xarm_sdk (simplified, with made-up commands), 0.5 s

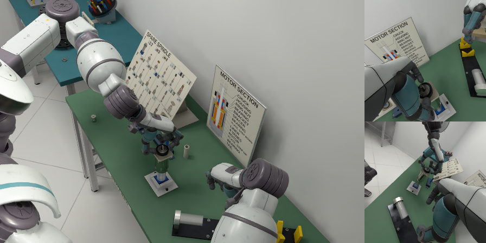R 640 -287 220, 0 1 -100, 4 100 1, 41, tips 22 15 146, 22 100 148, 9 54 93. L 591 -18 192, -1 -16 -99, -99 15 -1, 30, tips 24 -24 133, 24 -93 136, 8 -54 93. Base. Camera 162 -707 1143, 42 57 -70, 84 -54 7
right.set_servo_cartesian([639.5, -287.1, 220.1, 179.7, 0.0, 177.7])
right.set_gripper_position(295)
right.move_thumb(21.7, 15.4, 146.4)
right.move_index(21.6, 100.1, 148.0)
right.move_middle(8.8, 54.0, 92.6)
left.set_servo_cartesian([591.5, -17.9, 192.4, -179.4, -9.3, -98.7])
left.set_gripper_position(212)
left.move_thumb(24.4, -23.6, 133.2)
left.move_index(24.3, -93.3, 136.0)
left.move_middle(8.3, -54.1, 92.6)
base.move(0.0, 0.0, 0.0)

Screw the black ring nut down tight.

right.set_servo_cartesian([639.1, -286.8, 217.4, 179.6, -0.2, 177.7])
right.move_thumb(21.8, 15.3, 146.4)
right.move_index(21.5, 100.1, 148.1)
right.move_middle(8.8, 54.2, 92.1)
left.set_servo_cartesian([588.6, -18.7, 189.8, -178.9, -7.8, -49.1])
left.set_gripper_position(213)
left.move_thumb(24.4, -23.5, 133.2)
left.move_index(24.3, -93.2, 136.0)
left.move_middle(8.3, -54.2, 92.7)
base.move(-0.2, -0.1, 0.0)
